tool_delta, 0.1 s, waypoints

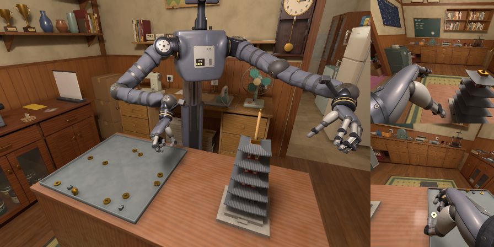R -79 423 641, 31 88 -36, -70 -5 -72, 23, tips 16 21 107, 17 73 108, 7 44 74, -10 40 66, -21 39 60. L 419 286 490, -67 71 -21, -1 28 96, 96, tips 15 12 123, 21 -106 124, 4 -106 125, -13 -107 122, -28 -104 102. Base. Camera 580, -1 42 91, 100 1 0

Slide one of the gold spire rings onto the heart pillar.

R422508557505464500499t500500500m500500499r500500500l500500500 L500500500500499499500 B500500500
